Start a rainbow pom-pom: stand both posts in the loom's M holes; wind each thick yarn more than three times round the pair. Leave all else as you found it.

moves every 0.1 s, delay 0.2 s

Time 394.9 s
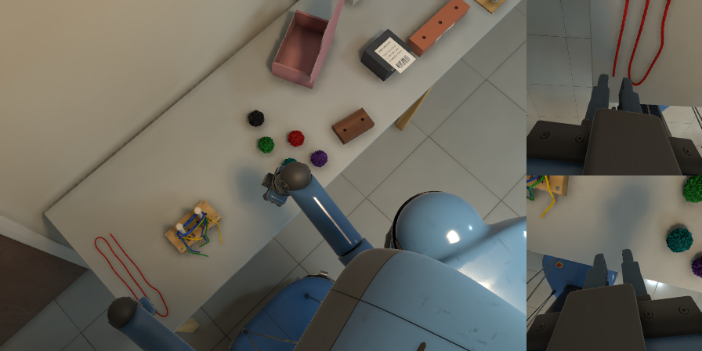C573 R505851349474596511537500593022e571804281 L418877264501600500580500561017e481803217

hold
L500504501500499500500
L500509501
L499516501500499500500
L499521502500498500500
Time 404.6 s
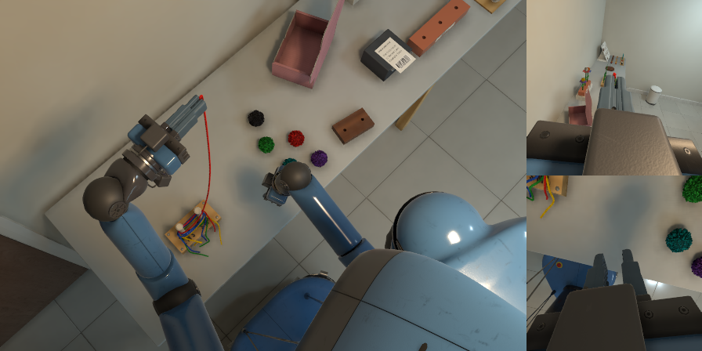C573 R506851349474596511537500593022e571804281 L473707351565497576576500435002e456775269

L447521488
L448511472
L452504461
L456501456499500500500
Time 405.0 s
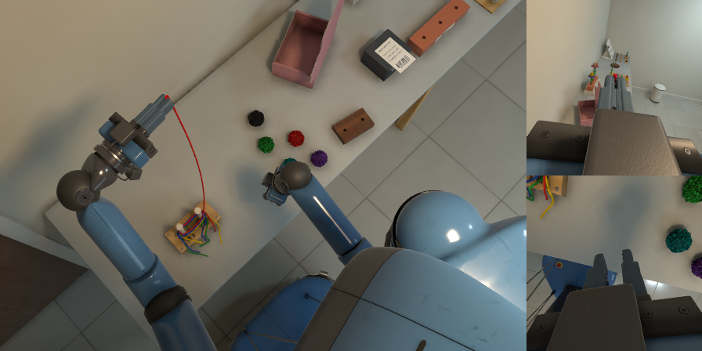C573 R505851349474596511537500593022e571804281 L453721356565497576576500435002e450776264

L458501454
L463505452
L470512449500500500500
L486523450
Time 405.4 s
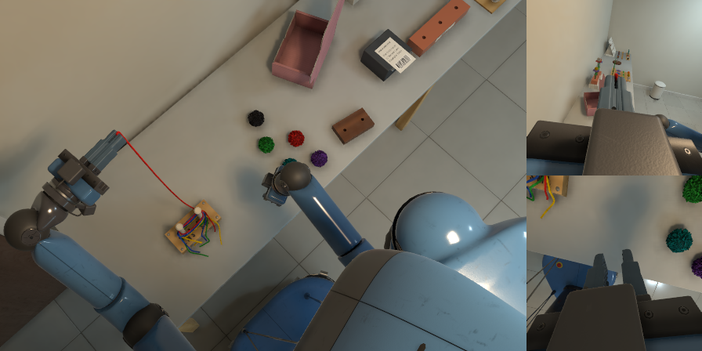C573 R505851349474596511537500593022e571804281 L432722337565497576576500435002e440776254

L509533455499500501500
L526540463
L535544470499500501500
L543539485499499501500
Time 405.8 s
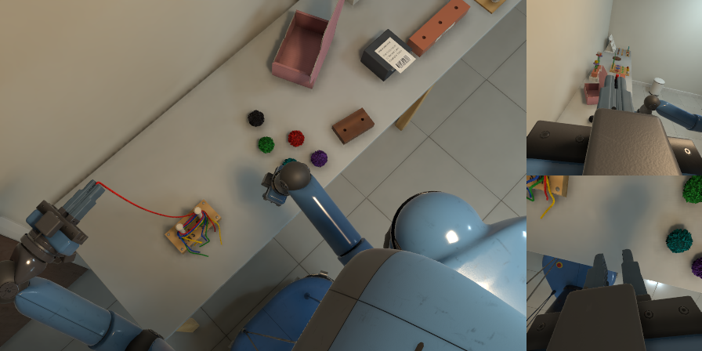C573 R505851349474596511537500593022e571804281 L425732316564498577577500436002e441785240

L551527507
L553516526499500501500
L549507539498499501500
L545503547
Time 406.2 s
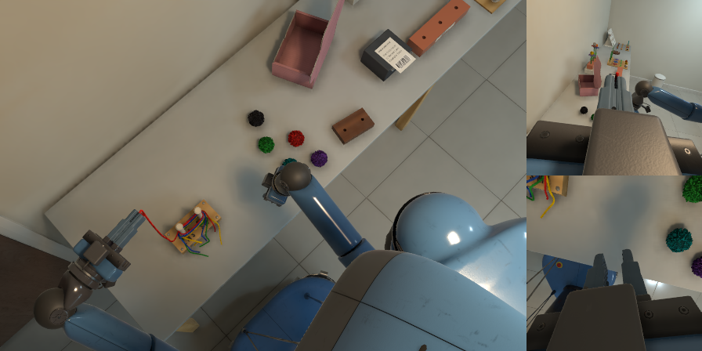C573 R505851348474596511537499593022e571804281 L444748309563499578578500437002e460797230

L542502550499498501500
L535506552499498501500
L526514555
L511526553499498501500
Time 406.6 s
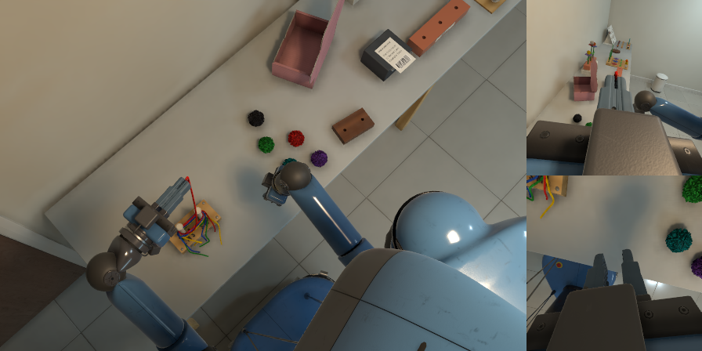C573 R505851349474596511537500593022e571804281 L464751329562502579579500438002e469799235

L492538547497496502500
L473543535496495503500
L458542521495494503500
L449532501495494503500
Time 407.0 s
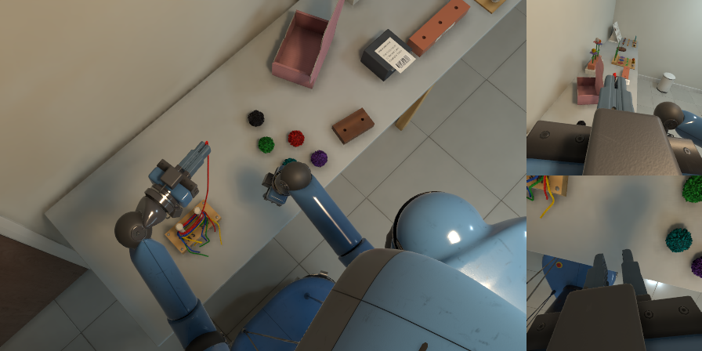C573 R506851349474596511537500593022e571804281 L469762351560504580580500440002e470796243

L447517478497496502500
L449506462498497502500
L453502455497497502500
L457503452496497502500
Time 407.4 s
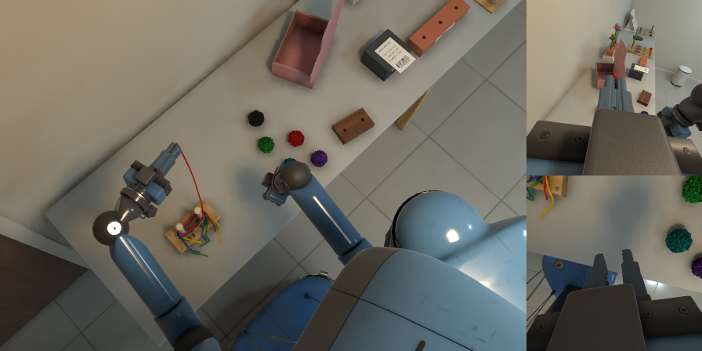C573 R505851349474596511537500593022e571804281 L448776352553511584584500446002e464794243

L460507450495497502500
L471516448495496502500
L487527448495495503500
L506538453495494503500
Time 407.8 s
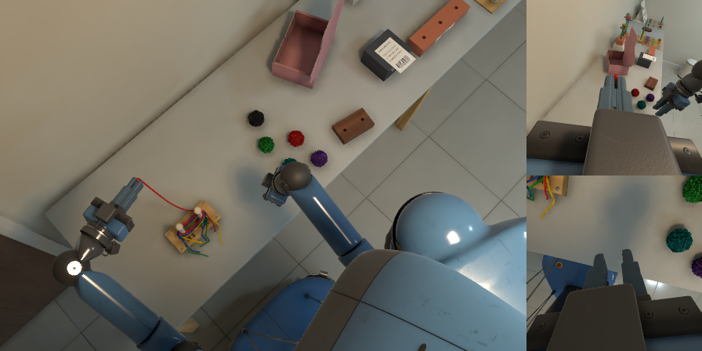C573 R505851349474596511537500593022e571804281 L428778331549518586587499451002e459795235

L522545462495494503500
L535545474493494503500
L545541487491494503500
L551531504491495503500
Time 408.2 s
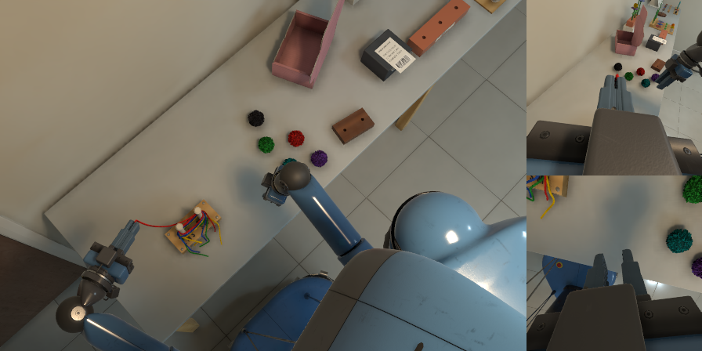C573 R505851349474596511537500593022e571804281 L429794311540526588591500459002e472802221

L553519522491495503500
L549511536493495502500
L545506544495496502500
L539506550496496501500
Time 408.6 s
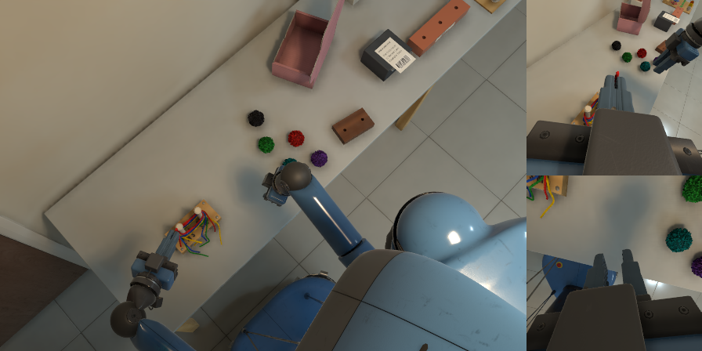C573 R506851349474596511537500593022e571804281 L451808312530540587594499467002e491804210

L532510554496496501500
L524519556494496501500
L513529556492495502500
L499538549489493502500
